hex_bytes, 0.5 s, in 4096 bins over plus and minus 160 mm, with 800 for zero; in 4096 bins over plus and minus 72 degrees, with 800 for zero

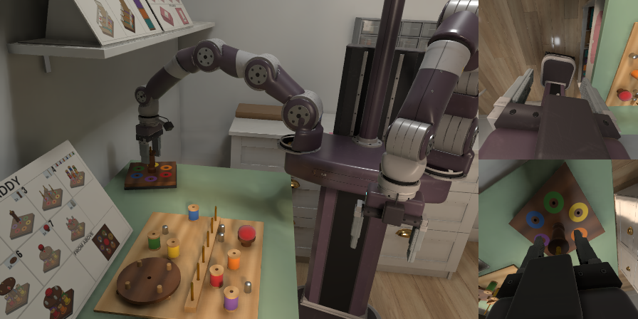R -294 509 1146, -1 100 0, 34 1 94, 61. L 298 422 558, 0 100 0, -93 0 36, 94. Base. Camera 1377, 2 41 91, 100 -4 0

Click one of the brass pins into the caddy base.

7817ED7318008008005A1800800800800800800000800800800
